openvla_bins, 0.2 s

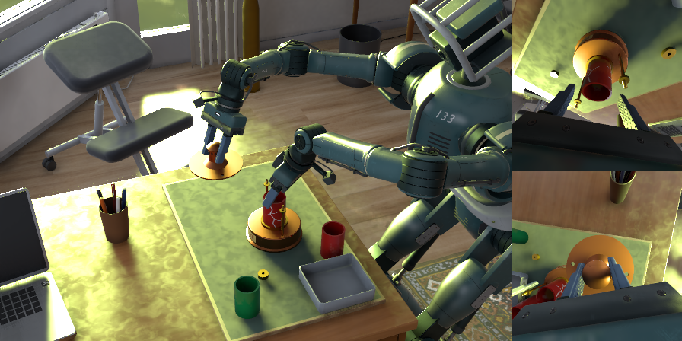R -105 -41 1786, -28 90 34, -67 -44 60, 41. L 53 55 1753, -34 60 72, -55 50 -67, 78. Base. Camera 1973, 0 -80 -59

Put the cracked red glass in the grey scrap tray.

128 128 128 128 128 128 59 121 140 142 128 128 128 180 128 128 128
